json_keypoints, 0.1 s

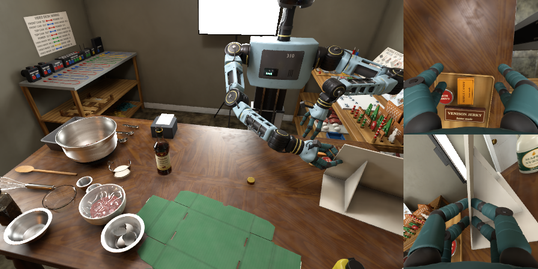R 563 201 1035, 11 97 -22, 83 -22 -52, 0, tips 19 -7 130, 19 6 130, -19 6 131, -19 -6 131. L 320 150 1010, 0 -23 -97, -100 5 -1, 90, tips 18 53 131, 19 -53 131, -19 -53 131, -19 53 131. Base. Camera 1268 -166 1581, -81 -17 -56, -20 98 -1
{"right": {"points": [548.8, 84.7, 1061.7, 554.3, 203.0, 1040.0, 570.9, 198.7, 1029.7], "thumb": [18.6, -6.5, 129.8], "index": [18.6, 6.1, 130.1], "middle": [-18.6, 6.3, 130.6], "ring": [-18.6, -6.2, 131.0]}, "left": {"points": [320.1, 177.2, 1127.1, 264.6, 152.7, 1009.9, 374.5, 147.2, 1010.6], "thumb": [18.3, 53.0, 130.9], "index": [18.6, -53.1, 131.4], "middle": [-18.6, -52.8, 131.2], "ring": [-18.6, 53.2, 130.9]}, "base": [0.0, 0.0, 0.000]}

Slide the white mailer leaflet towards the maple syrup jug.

{"right": {"points": [548.7, 102.7, 1061.7, 554.6, 221.0, 1040.0, 571.2, 216.6, 1029.7], "thumb": [18.6, 12.7, 118.5], "index": [18.6, -23.3, 109.0], "middle": [-18.6, -26.3, 107.7], "ring": [-18.6, 27.1, 108.0]}, "left": {"points": [318.5, 179.1, 1135.8, 262.0, 153.4, 1019.2, 372.1, 147.7, 1019.3], "thumb": [18.3, 53.1, 130.9], "index": [18.6, -53.8, 131.3], "middle": [-18.6, -52.6, 131.2], "ring": [-18.6, 53.3, 130.9]}, "base": [0.1, 0.1, 0.000]}
